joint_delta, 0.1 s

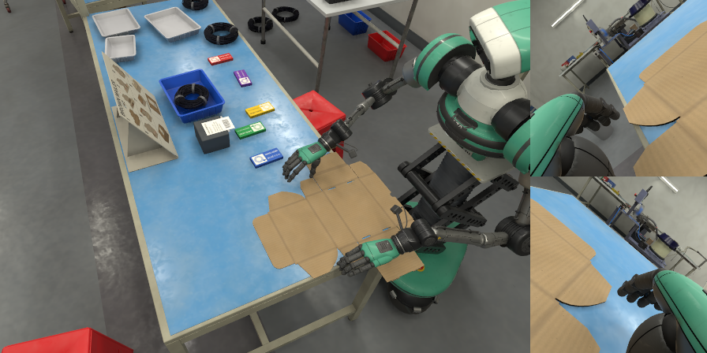R joints 22 36 -27 111 7 -48 36, 586 -174 785, 39 6 -92, 91 12 40, 96, tips 16 -12 123, 21 101 125, 4 101 125, -12 102 122, -28 101 104. L joints 13 24 -12 110 11 -46 15, 584 197 776, 41 -6 -91, -90 13 -42, 94, tips 15 8 124, 21 -101 125, 4 -101 125, -12 -102 122, -28 -101 104. Torso joints 198. Base. Camera 1055 564 1794, -26 -59 -76, -92 39 1

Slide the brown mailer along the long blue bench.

R465515509543496478510499t502497499i500501500m500500500r500500500l500500500 L480515512547520453507501t501500500i500499500m500500500r500500500l500500500 B500500500
